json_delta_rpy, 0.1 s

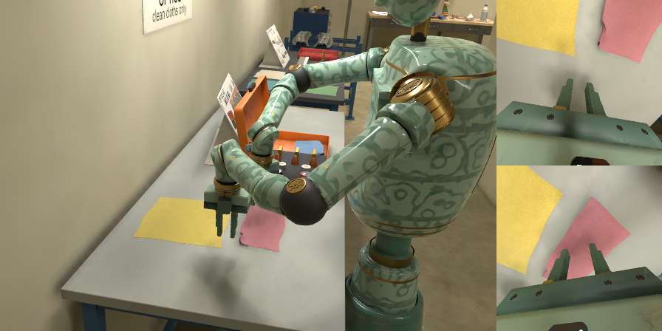R 405 -28 67, 1 0 -100, -65 -76 -1, 38. L 450 199 79, -1 -1 -100, -100 -3 1, 24. Base. Camera 225 1215 726, 16 -90 -40, -98 -19 5

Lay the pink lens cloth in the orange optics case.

{"right": {"position": {"x": -3.4, "y": 4.8, "z": -1.5}, "rotation": {"roll": 0.0, "pitch": 0.1, "yaw": 4.3}}, "left": {"position": {"x": -0.2, "y": 3.6, "z": -0.6}}}
